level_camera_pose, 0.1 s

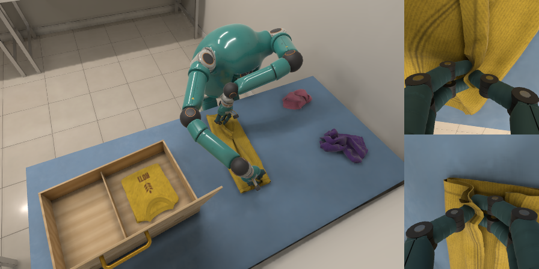R 319 1003 458, 54 82 17, -75 56 -35, 0, tips 0 -4 142, 12 7 145, -12 7 145. L 157 986 773, -7 100 -3, -76 -8 -64, 0, tips 0 5 141, 12 -7 144, -12 -7 145. Base. Camera 1030, 4 82 57, 100 -5 0
R580751365554582517425556465000t500500500i500500500m500500500 L539746443493600497424492436000t500500500i500500500m500500500 B500500500

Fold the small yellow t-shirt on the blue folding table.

R578751364555582517426558466000t500496501i500501500m500501500 Lt500481488i500517491m500518491
